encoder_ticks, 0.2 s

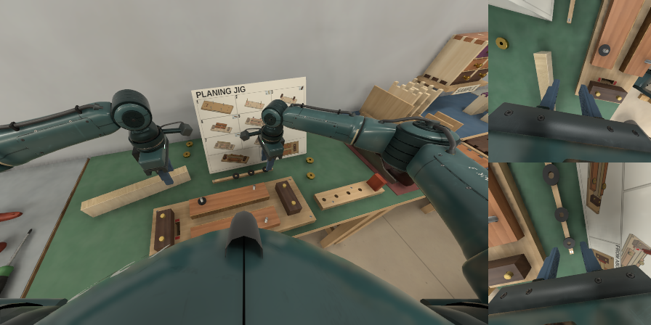R joints 77 23 -89 81 79 -83 -47, 510 -85 51, 1 1 -100, 96 27 1, 40. L joints 77 56 -79 120 83 -94 -12, 393 218 132, 1 1 -100, -96 -26 -1, 38. Torso joints 435. Base. Head 0 49. Camera 107 0 510, 66 0 -75, 0 -100 0
2923,2306,1035,2966,2943,1099,1514,40,2929,2681,1147,3408,2993,977,1914,38,435,0,0,2048,2048,2603

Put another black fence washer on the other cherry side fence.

2898,2301,1026,2952,2923,1123,1509,40,2929,2680,1147,3408,2993,977,1915,38,435,0,0,2048,2048,2602
